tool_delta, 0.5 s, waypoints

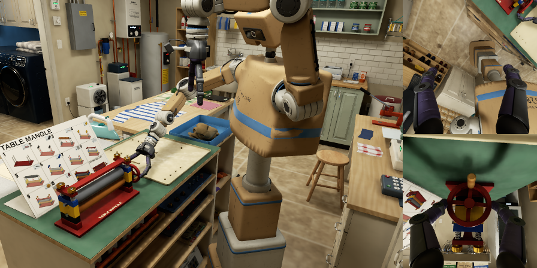R -276 655 1127, -37 61 -70, 88 0 -47, 80, tips 0 -50 146, 0 47 146. L -9 204 809, 0 100 0, -20 0 98, 126, tips 0 75 146, 0 -74 147. Base. Camera 725, 2 38 93, 100 -4 0

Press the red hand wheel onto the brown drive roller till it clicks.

R498500502500500500486t500508499i500486499 L501500500 B500500500
